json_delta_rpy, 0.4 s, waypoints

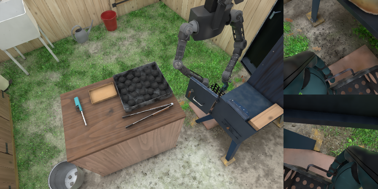R 445 -113 249, 25 56 -79, 2 -82 -57, 10, tips 15 38 123, 21 66 124, 4 61 124, -12 61 120. L 434 102 249, 27 -54 -80, 2 -82 57, 9, tips 15 -39 123, 21 -65 124, 4 -60 123, -13 -60 120. Base. Camera 1176 -964 1870, -53 10 -84, 31 95 -8

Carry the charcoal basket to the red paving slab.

{"right": {"position": {"x": 16.1, "y": 2.9, "z": -82.1}, "rotation": {"roll": 0.2, "pitch": -0.1, "yaw": 2.8}, "grip": 0.00, "thumb": {"thumb_x": 5.7, "thumb_y": 24.0, "thumb_z": -10.1}, "index": {"index_x": -0.7, "index_y": -19.0, "index_z": -6.9}, "middle": {"middle_x": 0.1, "middle_y": -4.3, "middle_z": -1.3}, "ring": {"ring_x": 0.2, "ring_y": -2.9, "ring_z": -0.9}}, "left": {"position": {"x": 3.3, "y": 7.1, "z": -80.7}, "rotation": {"roll": -0.2, "pitch": -0.3, "yaw": 3.4}, "grip": 0.00, "thumb": {"thumb_x": 2.9, "thumb_y": -22.9, "thumb_z": -10.0}, "index": {"index_x": -0.7, "index_y": 18.2, "index_z": -6.7}, "middle": {"middle_x": 0.1, "middle_y": 7.9, "middle_z": -3.8}, "ring": {"ring_x": 1.0, "ring_y": 2.0, "ring_z": 0.0}}, "base": {"forward": 0.1, "left": -0.1, "turn_left": 0.0}}
